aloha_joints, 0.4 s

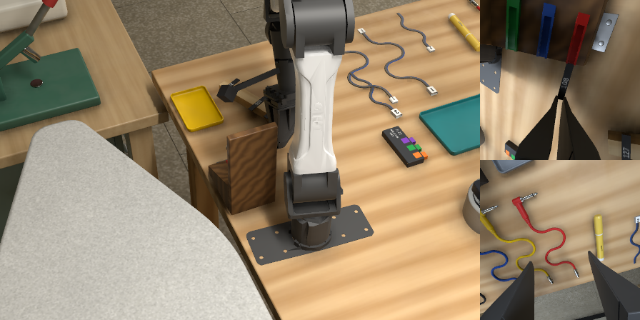R joints 0 18 82 73 88 4, 397 -294 123, 11 3 -99, 7 100 4, 75. L joints 11 11 118 76 84 -74, 244 287 36, -43 -2 -90, 90 10 -43, 8. Camera -622 627 946, 67 -21 -72, -31 -95 -1
[0.200, 0.190, 2.065, 1.319, 1.464, -1.292, 0.10, -0.007, 0.318, 1.435, 1.280, 1.540, 0.067, 1.00]

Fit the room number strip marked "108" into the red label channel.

[0.184, 0.190, 2.065, 1.319, 1.466, -1.294, 0.04, -0.007, 0.318, 1.435, 1.280, 1.540, 0.067, 1.00]
